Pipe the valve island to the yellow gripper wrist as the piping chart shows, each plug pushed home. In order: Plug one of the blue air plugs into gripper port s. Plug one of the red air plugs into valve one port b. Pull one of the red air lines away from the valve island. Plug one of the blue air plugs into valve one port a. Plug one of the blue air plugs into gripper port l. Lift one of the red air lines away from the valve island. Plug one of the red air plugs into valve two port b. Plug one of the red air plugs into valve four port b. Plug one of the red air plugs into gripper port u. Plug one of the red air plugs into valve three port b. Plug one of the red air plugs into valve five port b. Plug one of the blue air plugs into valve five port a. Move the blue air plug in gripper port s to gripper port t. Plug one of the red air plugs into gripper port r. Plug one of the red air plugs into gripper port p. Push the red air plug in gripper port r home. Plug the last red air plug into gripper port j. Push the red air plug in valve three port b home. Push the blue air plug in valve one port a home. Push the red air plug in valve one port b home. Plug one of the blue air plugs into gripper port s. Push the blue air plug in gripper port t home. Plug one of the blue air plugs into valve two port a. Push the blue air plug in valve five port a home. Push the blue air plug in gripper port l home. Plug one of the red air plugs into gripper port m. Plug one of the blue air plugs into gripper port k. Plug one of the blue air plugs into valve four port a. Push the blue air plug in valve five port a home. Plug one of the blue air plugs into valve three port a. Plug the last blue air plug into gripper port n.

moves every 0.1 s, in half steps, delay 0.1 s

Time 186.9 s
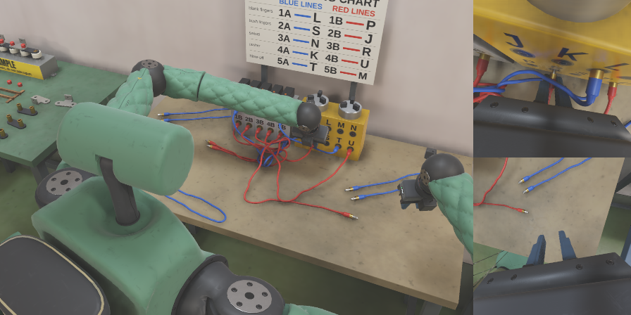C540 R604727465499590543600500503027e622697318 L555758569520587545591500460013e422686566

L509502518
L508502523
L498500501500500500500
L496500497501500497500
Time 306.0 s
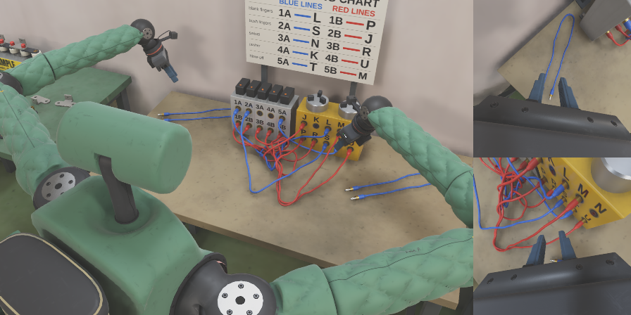C540 R573738539466587536573500568027e623687396 L433727634541591508520500402028e317680542

R503512459500432500500
R502514457500432500500
R505510458500432500500e490520531
R506510457500434500500e489516534
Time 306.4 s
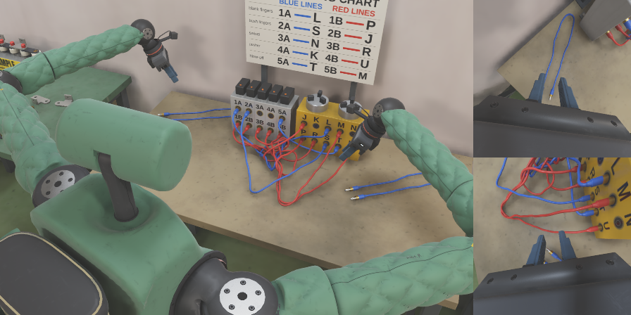C540 R573741530452587513527500596027e622693397 L433727634541591508520500402028e317679542

R508510456499432498500e487514539
R507518459499436498500e487516537
R506540466498448501500e487524533
R506558475498464501500e488528530
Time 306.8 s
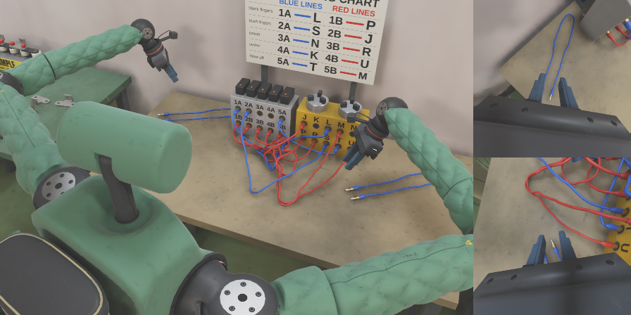C540 R575745523451587493486500599027e621696401 L433727634542591508520500402028e317680542

R503564488
R500554496
R499530498
R501510497502500499500
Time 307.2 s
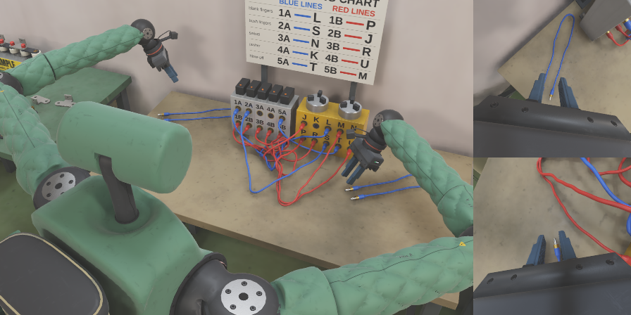C540 R575757521452586487475501597027e620701402 L433727634541591508520500402028e317680542

hold
hold
hold
R521496503500500500507
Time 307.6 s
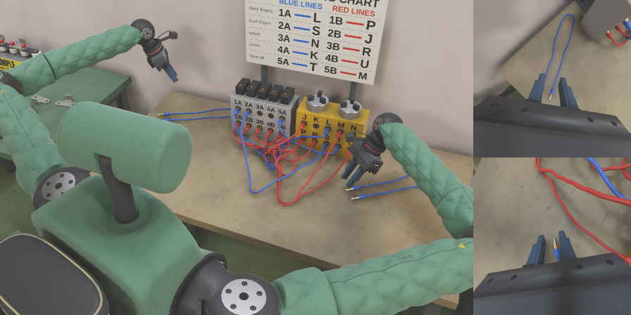C540 R575758521452587487475501597027e620701402 L433727634542591508520500402028e317680542

R541498507500498500500
R548500508
R537506504
R518516500500500500500e491510519
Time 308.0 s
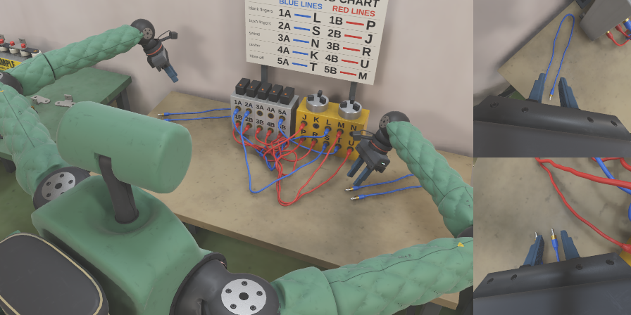C540 R584759523452587486474501597034e619701404 L433727634541591508520500402028e317680542

R501524497e491512519
R494524496
R496518497
R498512496
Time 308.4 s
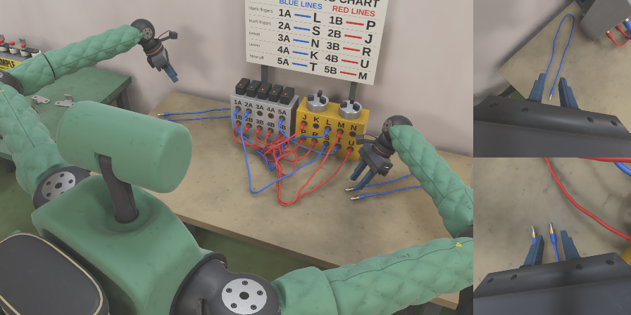C540 R583764523452587486474501597034e619703404 L433727634541591508520500402028e317680542

R500512496
R500512496
R499512498
R499508498
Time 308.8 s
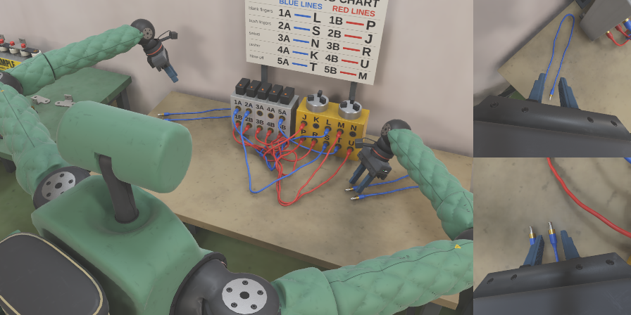C540 R583766523452587486474501597034e619705404 L433727634541591508520500402028e317680542

R499504498
hold
R501498497500500500466
hold
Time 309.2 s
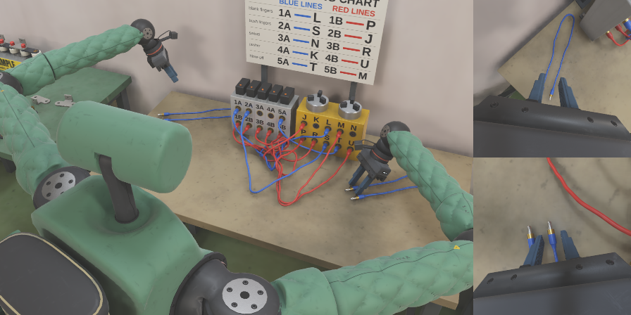C540 R583768523452587486474501597034e619705404 L433727634541591508520500402028e317680542

hold
hold
hold
hold
R501472497
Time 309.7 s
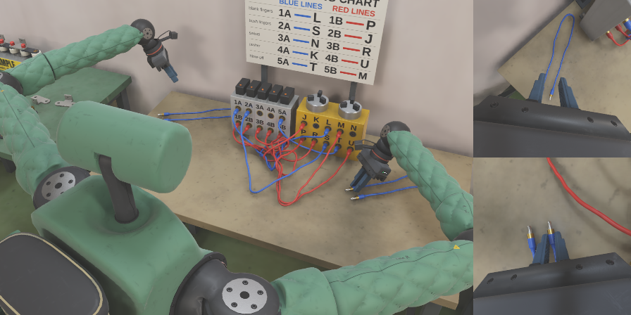C540 R583768523452586486474501597012e619705404 L433727634541591508520500402028e317680542

R503444501500502500500e498478510
R497414508500516500500e502462508
R485402516501530502500e503466501
R473406524501546502500e504468498
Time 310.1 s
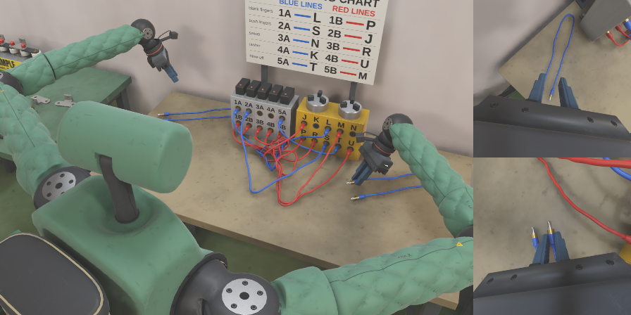C540 R582753525450587492485501599012e620698402 L433727634541591508520500402028e317680542

R464426528500556500500
R462444531500560500500
R464458532501560502500
R465472530501562502500e501486497
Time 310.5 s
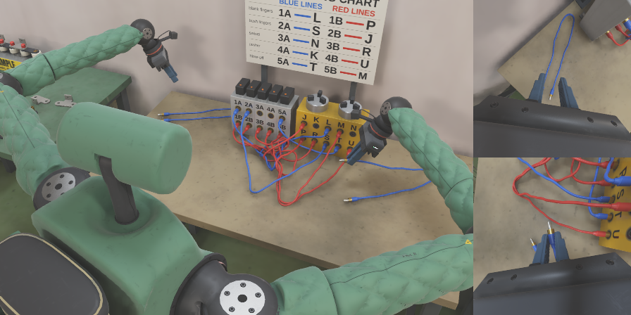C540 R576741531451587510522501598012e622693399 L433727634542591508520500402028e317680542

R465478530503562501500e500482500
R465484530502562499500e498476510
R467492529500560500500e497478517
R465494530500562500500
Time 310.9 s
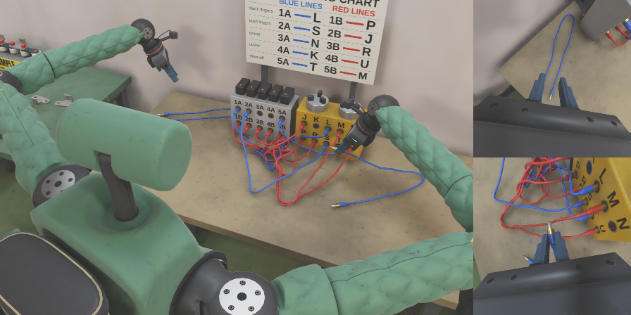C540 R568738538460586531562501579012e622687398 L433727634541591508520500402028e317681542

R467492529503562501500
R468498526502562499500
R470496525500562500500e485470543
R470494525500562500500e480466551
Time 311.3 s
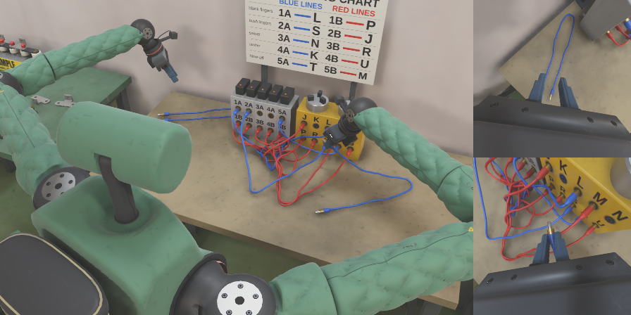C540 R561738544477586545590500544012e620680402 L433727634541591508520500402028e317680542

R468494526501562502500e476470558
R469496523500560500500
R471492523500562500500
R469488523502564499500
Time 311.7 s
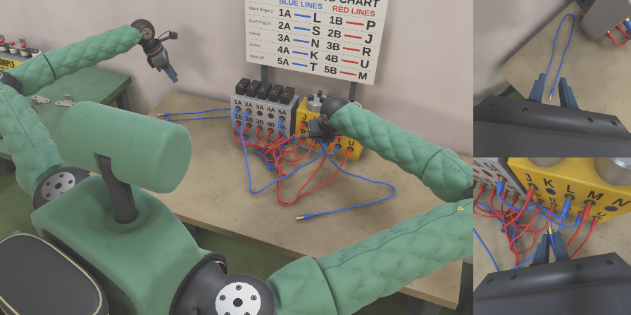C540 R555737550499586551600501501012e616674413 L433727634541591508520500402028e317680542

R472490524502560499500
R487502533500546500500e459498577
R500516542500532500500e462506569
R512524545500518500500
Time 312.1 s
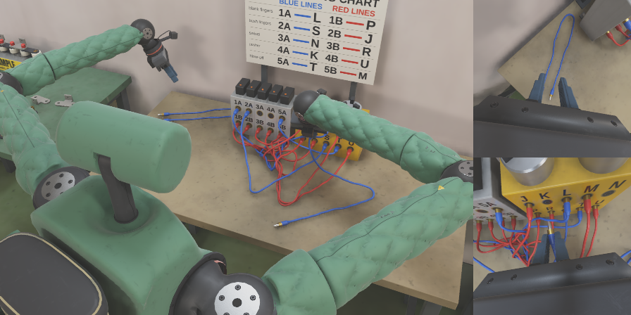C540 R551738559519586547593500462012e608672427 L433727634542591508520500402028e317680542

R515524537
R513514523
R505502506
hold
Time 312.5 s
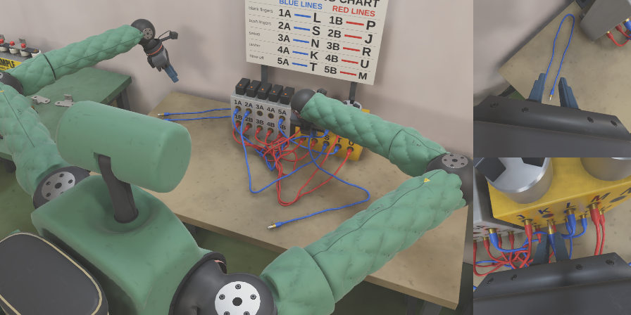C540 R553742564520586547591500459012e606675430 L433727634541591508520500402028e317680542

hold
hold
hold
R502498499
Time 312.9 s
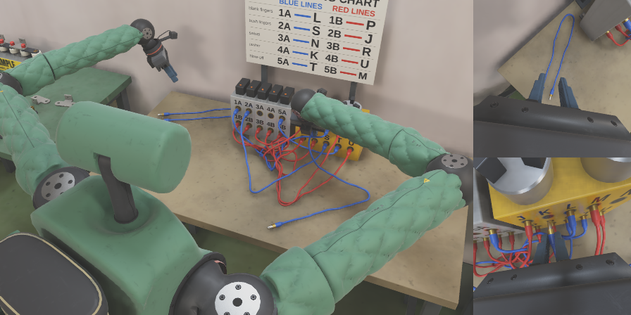C540 R553742564520586547591500460012e606675431 L433727634542591508520500402028e317680542

R503496501498500501500
R502494504
R503494507
R503496507
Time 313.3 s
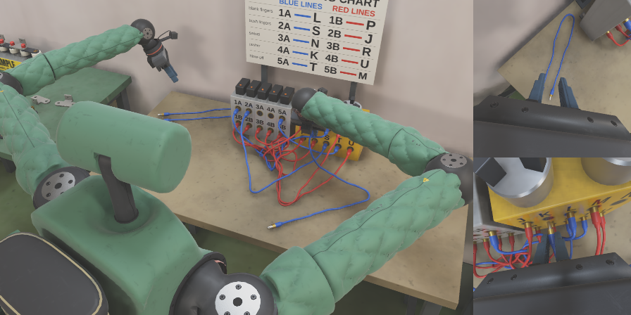C540 R554741566520586546591500460012e606675431 L433727634541591508520500402028e317680542

R505498506
R505498506
R505496506
R504498509
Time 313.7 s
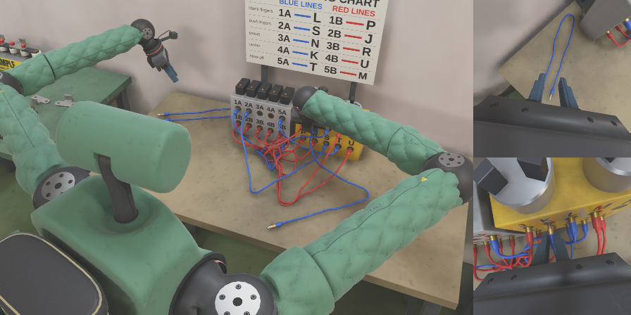C540 R555741567520586546591500459012e605675432 L433727634541591508520500402028e317680542

R504498509
R505498511
R505498511
R506498513
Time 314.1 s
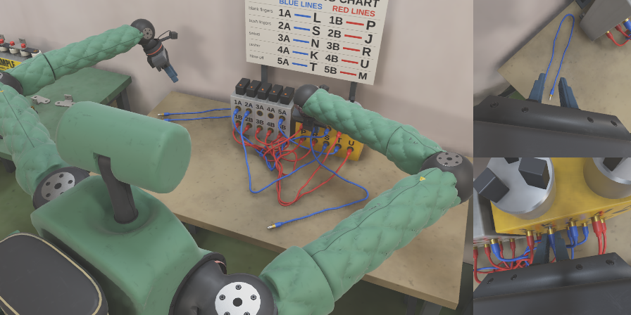C540 R555741569520587545591500459012e604676434 L433727634542591508520500402028e317680542

R507498514502500499500
R506498513e487504519
R505498511
hold
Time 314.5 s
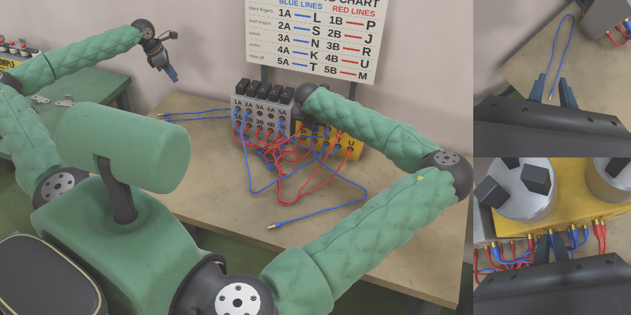C540 R556741570520587544591500459012e603675435 L433726634542591508520500402028e318680542

hold
hold
R501498497502500499500
R500498500
